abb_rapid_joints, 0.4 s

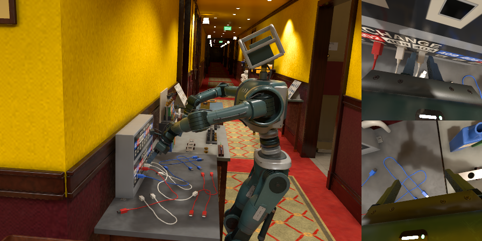R joints 85 64 -97 119 65 -71 59, 458 -266 158, 34 0 -94, 1 -100 1, 110. L joints 79 26 -104 89 43 -61 82, 580 93 87, 57 0 -82, 0 -100 0, 28. Torso joints 444. Base. Camera 287 1739 645, 8 -98 -20, -99 -9 4
T_ROB_R: MoveAbsJ [84.9,63.8,-96.9,118.6,65.3,-70.6,59.2], vmax, fine, tool0;
T_ROB_R: g_MoveTo 110.0;
T_ROB_L: MoveAbsJ [78.6,25.6,-103.8,89.2,43.0,-61.5,81.8], vmax, fine, tool0;
T_ROB_L: g_MoveTo 28.1;
Set_torso [444.1];
Set_base [0.0,0.0,0.0];

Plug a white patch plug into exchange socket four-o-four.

T_ROB_R: MoveAbsJ [84.9,63.9,-96.9,118.7,65.3,-70.6,59.2], vmax, fine, tool0;
T_ROB_L: MoveAbsJ [80.0,27.0,-103.0,92.7,43.9,-63.9,82.1], vmax, fine, tool0;
T_ROB_L: g_MoveTo 28.8;
Set_base [-0.1,0.0,0.0];
